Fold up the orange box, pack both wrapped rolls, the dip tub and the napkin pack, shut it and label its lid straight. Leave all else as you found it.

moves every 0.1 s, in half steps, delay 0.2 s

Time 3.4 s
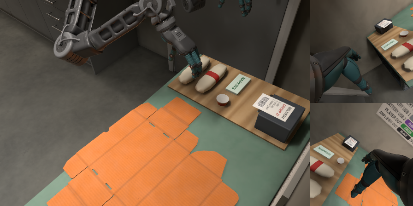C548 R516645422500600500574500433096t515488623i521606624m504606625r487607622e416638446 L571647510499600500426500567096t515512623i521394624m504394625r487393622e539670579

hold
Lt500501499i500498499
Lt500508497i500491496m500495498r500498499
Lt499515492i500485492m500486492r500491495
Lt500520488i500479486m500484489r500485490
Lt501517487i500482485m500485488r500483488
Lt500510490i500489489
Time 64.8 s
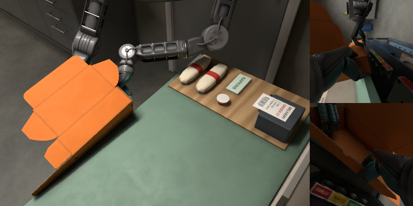C548 R423710389563553443538415463000t517538624i522551624m504550623r488546621e415666493 L458695423541560431582510557022t515466623i521432625m504428625r487425621e549658476

Lr500505499
hold
Lt504469485i500515495m501508498
hold
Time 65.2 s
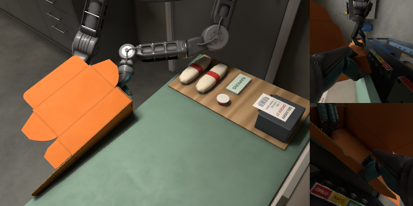C548 R423710389563553443538415463000t517538624i522551624m504549623r488546621e415665493 L458695423541560431582510557018t515465623i520434624m504431624r487428621e549658476

hold
hold
hold
Le498488485
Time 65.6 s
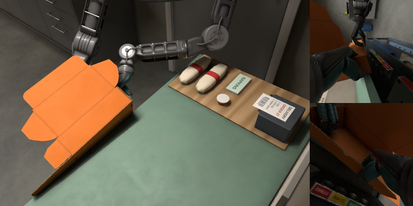C548 R423710389563553443538415463000t517538624i522551624m504549623r488546621e415665493 L458695423541560431582510557016t515465623i521435624m504432624r487429621e549658476

Rt501533483 Le495472467
Lt504469485i499514496r501503500e494462458
L497498497e492458458
Le490456459
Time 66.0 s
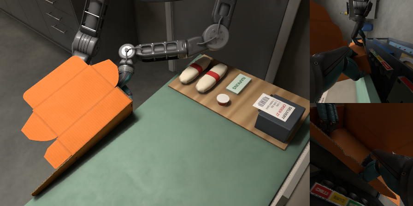C548 R423710389563553443538415463000t517538624i522551624m504549623r488547621e415665493 L458695423541560431582510557016t515464623i521435624m504432624r487429621e549653471

Li500514496m500506499r500504499e486454462
L499498496505494497500e480464477
L497498495509486492500
L495500494509480490500
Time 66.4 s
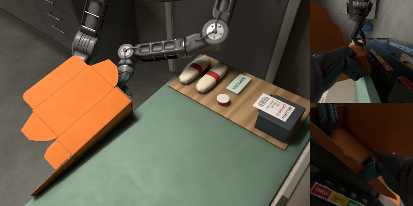C548 R423710389563553443538415463000t516538624i522551624m504549623r488547621e415665493 L458695423541560431581509557015t515464623i521436624m504433624r488430621e546645464

L496502493510478488500
L497500495509484492500e468504522
L499500496
hold
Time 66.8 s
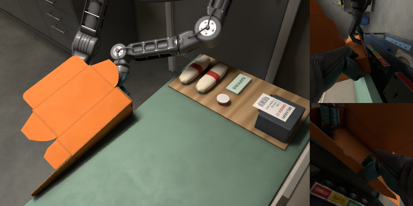C548 R423710389563553443538415463000t516538624i522551624m504549623r488547621e415665493 L457695423554561442573499568015t515465623i521437624m504434624r488432620e538644467

Lt504467484i500512496r500502500
hold
L500500500495508503500e517510499
L501500504488520511500e540522498
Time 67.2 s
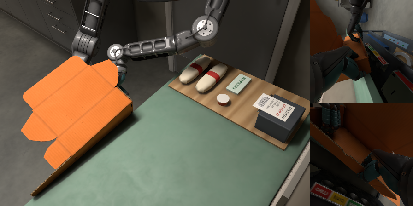C548 R423710388563553443538415463000t516538624i522551624m504549623r488547621e415665493 L457695423555561443572498569014t515465623i521437624m504434624r488432620e538645468

L501500504490518512500
Lt504470485r500503500
hold
L494498498500502500500r500503500
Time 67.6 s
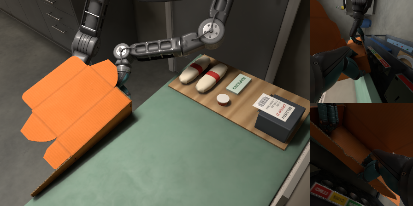C548 R423711388563553443538415463000t516538624i522551624m504549623r488547621e415665493 L458695423546561435579506561010t515462623i521438624m504435624r488432621e545648467

Lr500504499
hold
L494500498
hold
